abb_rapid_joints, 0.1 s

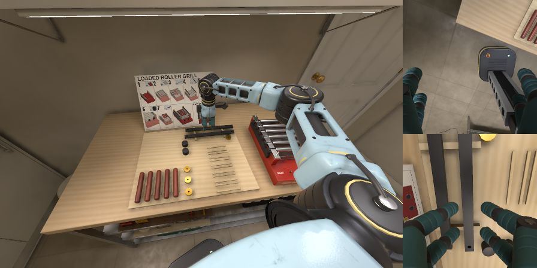R joints 91 48 -97 76 -88 84 48, 558 -309 95, 0 0 -100, -93 36 0, 26, tips 19 -21 131, 19 21 131, -19 21 131, -19 -21 131. L joints 6 126 23 106 134 -104 117, 349 339 388, 0 0 -100, 0 -100 0, 112, tips 19 66 131, 19 -66 131, -19 -66 131, -19 66 131. Torso joints 718. Base. Head -28 46. Camera 124 -38 559, 61 -33 -72, -48 -88 0
T_ROB_R: MoveAbsJ [91.3,48.3,-97.4,75.6,-87.6,83.8,48.2], vmax, fine, tool0;
T_ROB_R: g_MoveTo 26.3;
T_ROB_R: Set_thumb [18.6,-21.4,131.3];
T_ROB_R: Set_index [18.6,21.1,131.2];
T_ROB_R: Set_middle [-18.6,21.0,131.3];
T_ROB_R: Set_ring [-18.6,-21.2,131.4];
T_ROB_L: MoveAbsJ [6.2,125.8,22.7,105.6,133.8,-103.8,116.7], vmax, fine, tool0;
T_ROB_L: g_MoveTo 111.7;
T_ROB_L: Set_thumb [18.6,66.1,131.1];
T_ROB_L: Set_index [18.6,-66.1,131.0];
T_ROB_L: Set_middle [-18.6,-66.1,131.0];
T_ROB_L: Set_ring [-18.6,66.1,131.0];
Set_torso [717.8];
Set_base [0.0,0.0,0.0];
Set_head [-28.4,45.8];

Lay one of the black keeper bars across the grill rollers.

T_ROB_R: MoveAbsJ [90.1,47.6,-97.7,74.6,-87.9,82.5,47.4], vmax, fine, tool0;
T_ROB_R: g_MoveTo 26.1;
T_ROB_R: Set_middle [-18.6,21.0,131.4];
T_ROB_R: Set_ring [-18.6,-21.0,131.6];
Set_base [-0.1,0.2,0.0];
